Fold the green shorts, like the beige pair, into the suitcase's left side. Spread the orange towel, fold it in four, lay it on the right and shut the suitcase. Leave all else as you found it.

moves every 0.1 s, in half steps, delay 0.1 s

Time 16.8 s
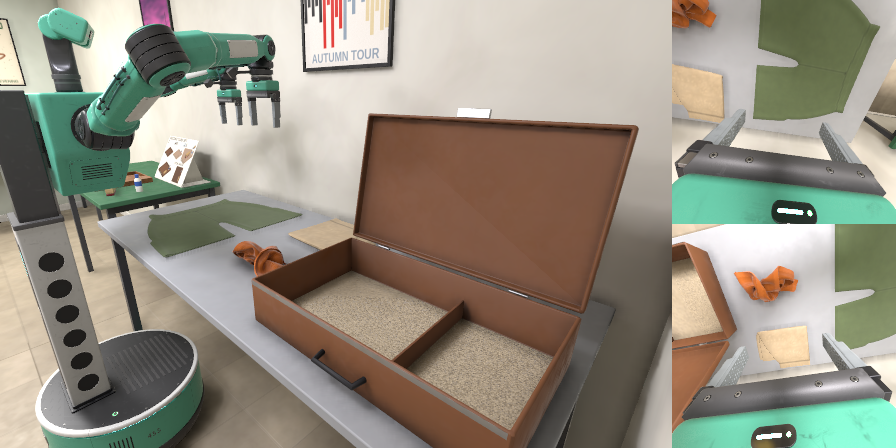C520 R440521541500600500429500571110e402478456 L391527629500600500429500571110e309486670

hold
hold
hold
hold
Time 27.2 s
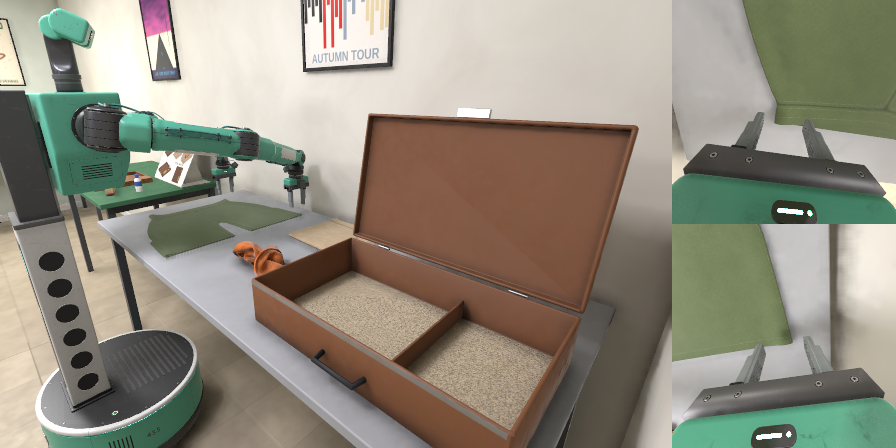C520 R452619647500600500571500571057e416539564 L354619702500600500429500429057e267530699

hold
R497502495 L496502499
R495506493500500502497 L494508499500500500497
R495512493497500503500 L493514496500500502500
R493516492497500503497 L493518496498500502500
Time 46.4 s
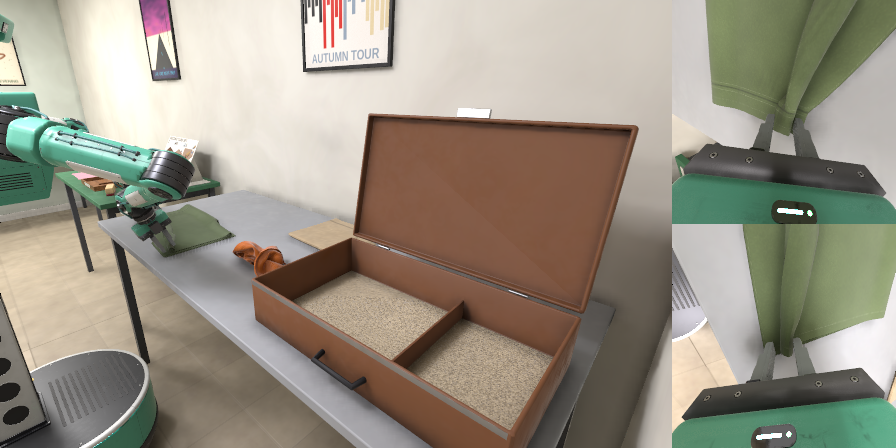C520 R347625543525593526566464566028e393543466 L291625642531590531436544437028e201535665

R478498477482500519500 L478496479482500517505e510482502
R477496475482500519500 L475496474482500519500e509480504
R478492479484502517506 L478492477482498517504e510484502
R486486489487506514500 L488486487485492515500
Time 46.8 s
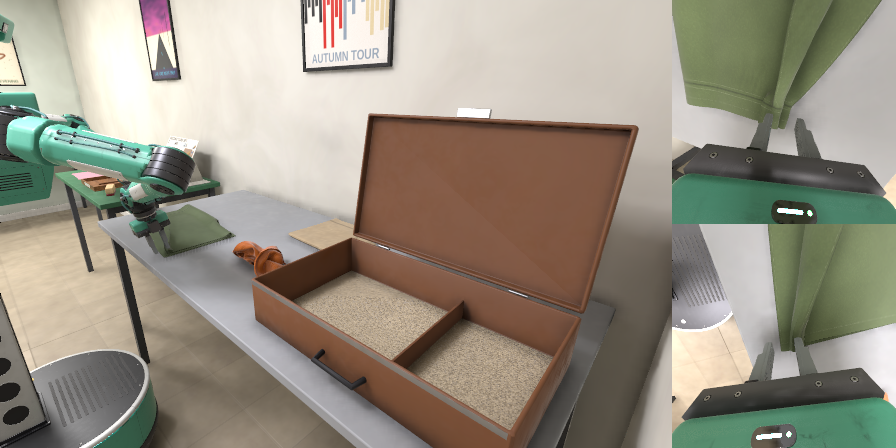C520 R343625538512598513570482569031e394540467 L286625637518597518432526432033e202531665

R493476505490512510505 L502474498487486514505
R499460522492518509500e507478526 L517460508487482512500
R506446538494522507506e507470536 L528448512488480510505
R508438547495522505500 L537440516488478508500
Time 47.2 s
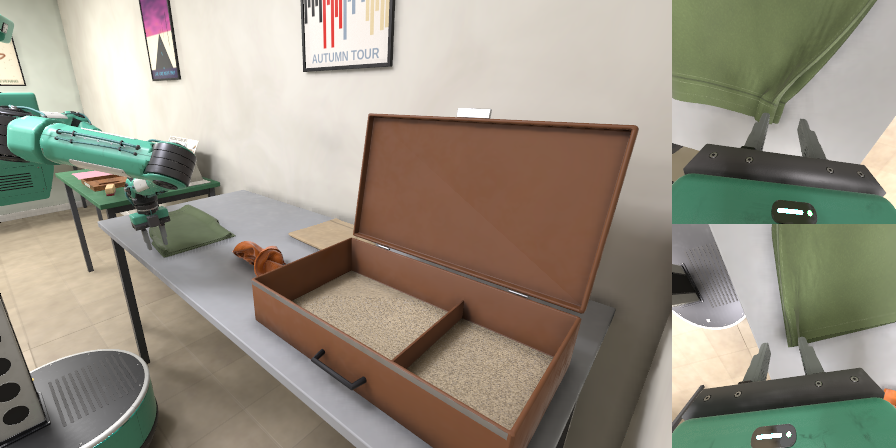C520 R341619540504600504578495562048e395535471 L287618637507600507438510422048e206526666

R508436549497522505503 L537438516490478508503
R506440546497524503500 L536442516492478507500
R505446544497524503500 L532446513495478505500
R505450542500524502500 L529450510498476502500
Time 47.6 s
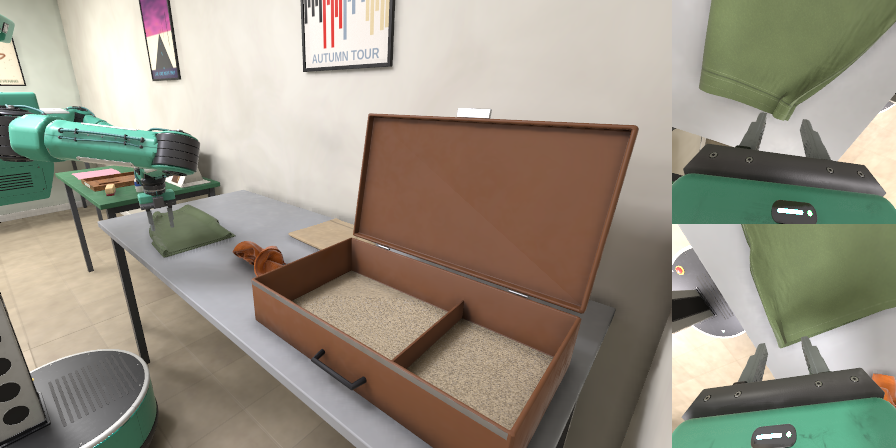C520 R343606551500600500588499548051e396530479 L295606640501600501451501413050e212522666

R506452540500524500500 L529452510500474500500
R504454540500526500500 L527454508500474500500
R506456540500526500503 L527454508500476500503e525478497
R506458540500524498500e499476535 L527456510500476500500e523476497
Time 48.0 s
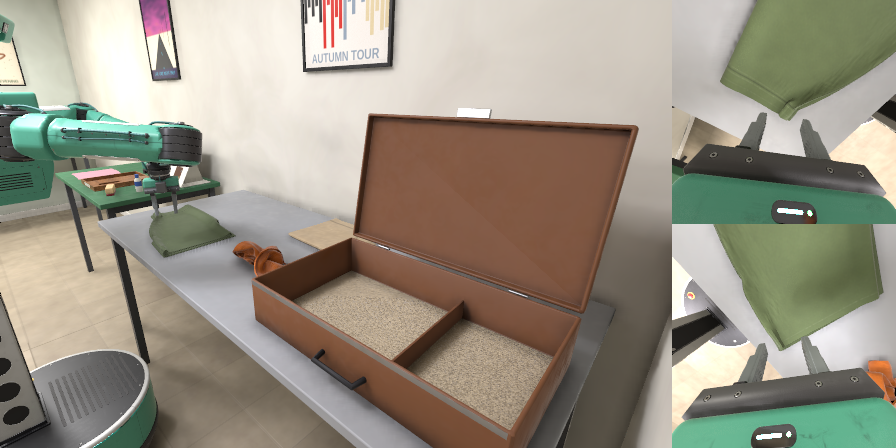C520 R344596560500600500595500531051e396526485 L302596643500600500469500405052e215517666

R506456540500524498500 L527456508500474500500
R504456540500526500500 L525456505500474500500
R502462537500524500500 L522460505502476500500
R503468533500522500500 L520466504502478498500
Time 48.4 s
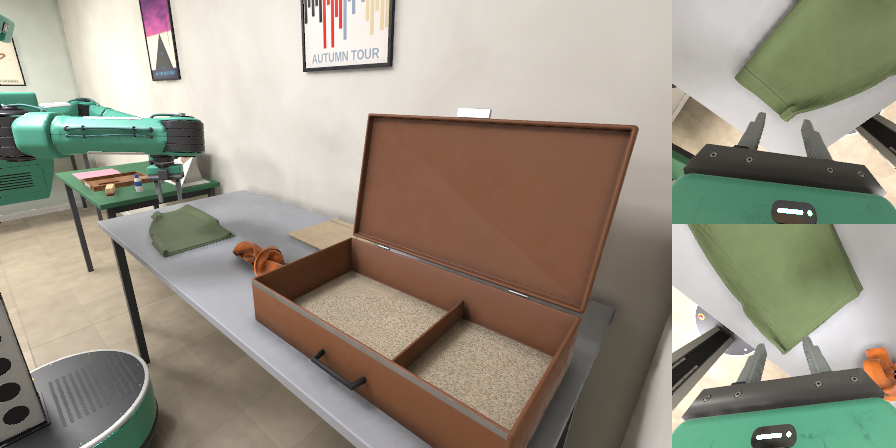C520 R346588568500600500599500515054e396522491 L307588644500600500485499401053e219514666

R502474527500518500503 L516472503500482498503
R502480519500512500500 L510478500500488500500
R499486512502508498500 L506486499500492500500
L502492498500496500500
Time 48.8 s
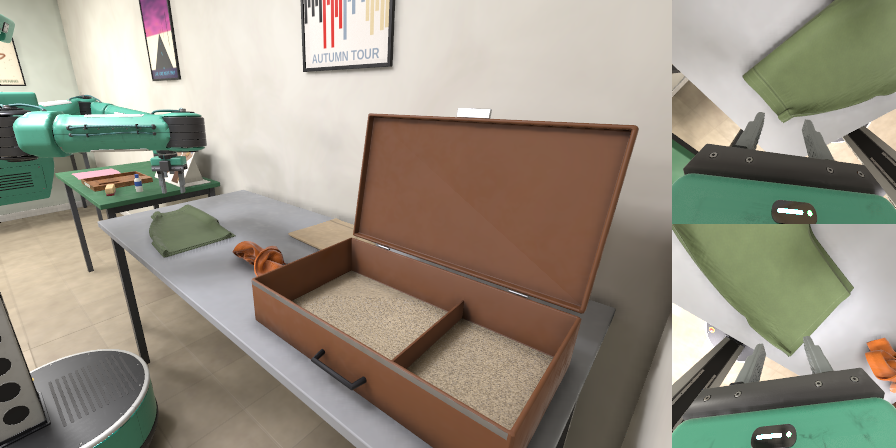C520 R346582574500600500600500501057e395520496 L311582645500600500499500400056e221511665

hold
hold
hold
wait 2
R490498510500504500500 L499500504500496500500
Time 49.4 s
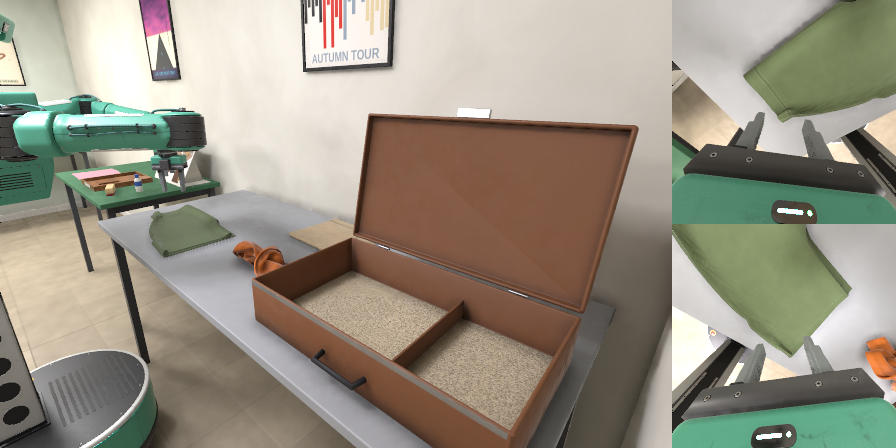C520 R346582575500600501600500500057e395520496 L311581645500600500500500400056e222511665

R479498520500508498500 L502500511500492500500
R466500534500510498500 L503500517498490502500
R456500542501514496500 L504500521498486502500
R450502551503516497500e478498575 L505504526498484502500
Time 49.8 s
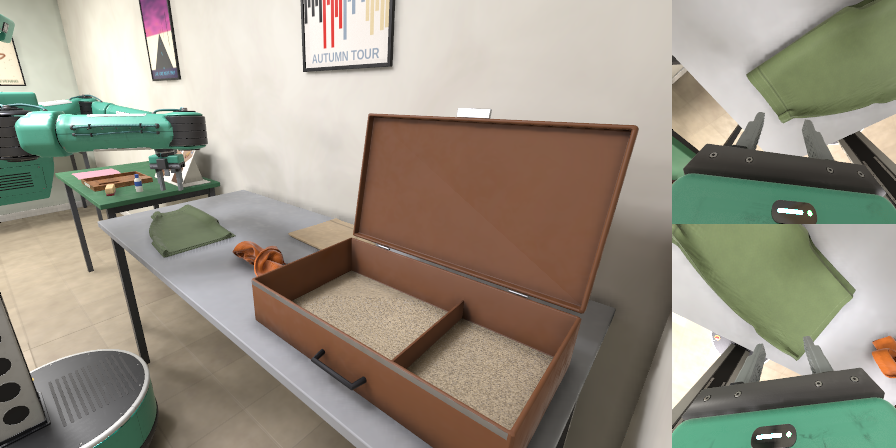C520 R340582581502600501600498492057e392520506 L312582649499600499508499400056e222512665

R448504554503518495500 L507506526496482501500
R448504554503520495500 L507506526496480501500
R446506554503520497500 L507508526498480502500
R450508553503520497500 L506510522498482502500
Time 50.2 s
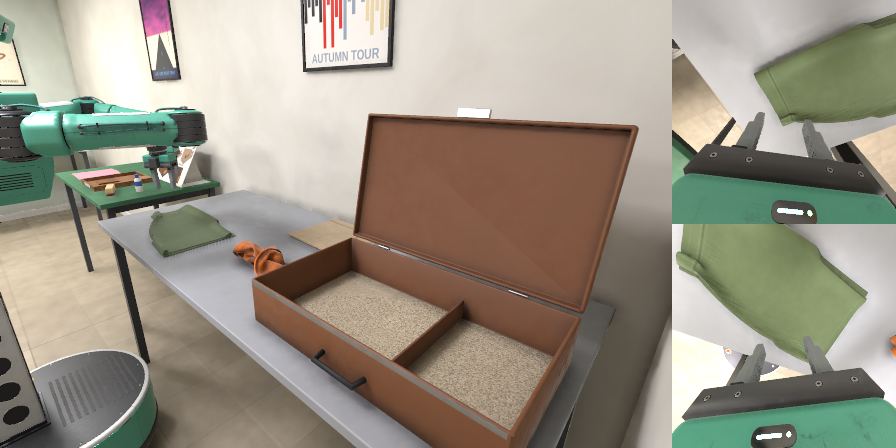C520 R330583592505600502598495480057e388520519 L313583654498600496520496402056e223513665

R452508551503518497500 L506512520497482503500
R453510549503518495500 L506514520497480503500
R455510548503520495500 L506516520498480502500e511508498
R457512548503520497500 L504516517496480501500e511506498
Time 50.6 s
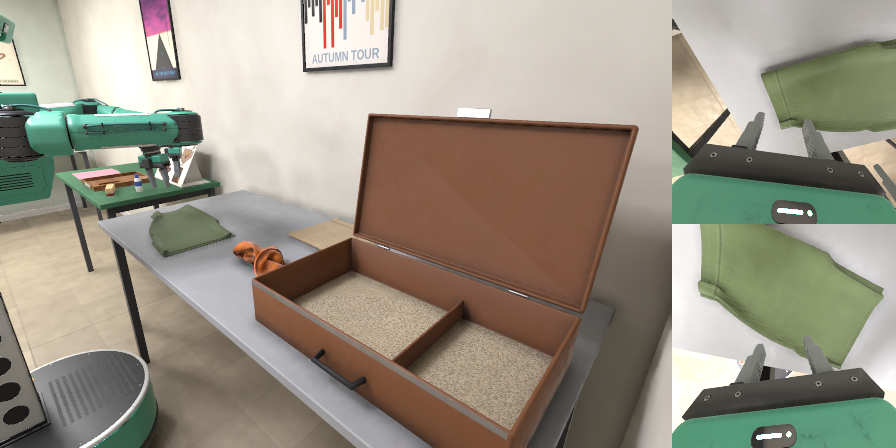C520 R320585604508600502594493466057e379521534 L315587659497600493534495406056e225515665

R457512546503520497500 L503516515496482501500
R458514544503518495500 L503520515498482502500
R460516543503518495500 L505520515498482502500
R463516541503520497500 L504522511498480502500
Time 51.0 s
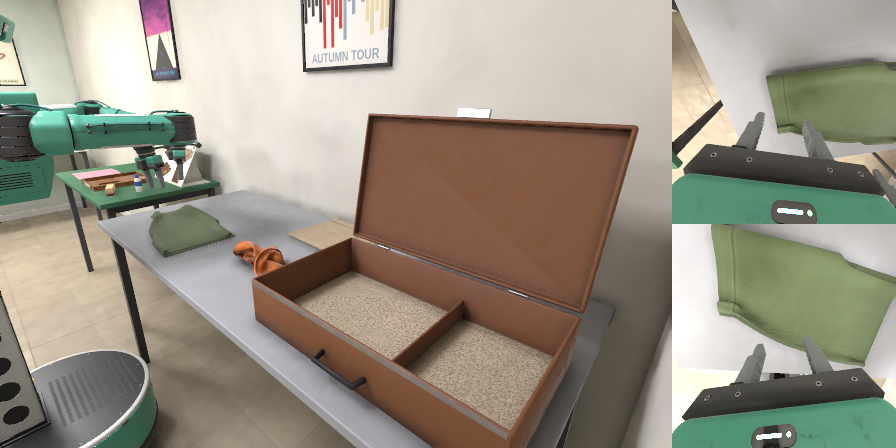C520 R311589614512599502588490453057e370523546 L315591664497599490547492412056e226517665

R465516542503518497500 L504522509498480502500
R465518540503514497500 L502522509498482502500
R465524540503512497500 L503522507498482502500
R467532538502512498500 L501526504498484502500
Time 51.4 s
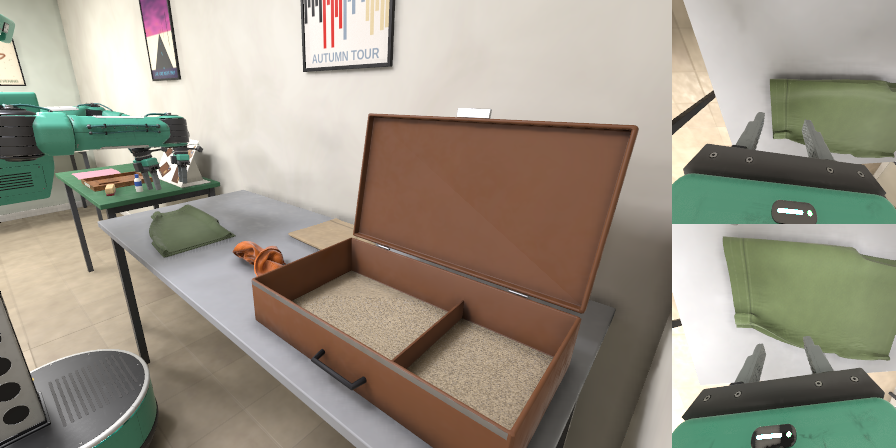C520 R302594625515599501580488441057e357527557 L316597667498599487560491421056e228521664

R469538538502510498500 L503528505498486502500
R470544537502508498500 L503534505498488502500
R470550535502508498500 L501542504498492502500
R474556535503510497500 L500550502498494500500
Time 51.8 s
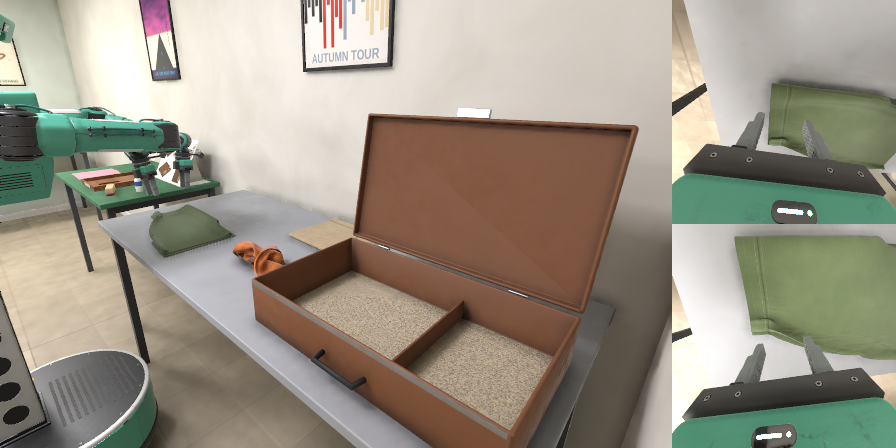C520 R297602632516599501576488436057e349531562 L317604668498599484567490426056e229524664

R474558533502510498500 L500552502498494500500
R478554528502508498500 L500548502498494500500
R483546523502506498500 L500542498498496500500
R488534516502504498500 L502532498498496500500
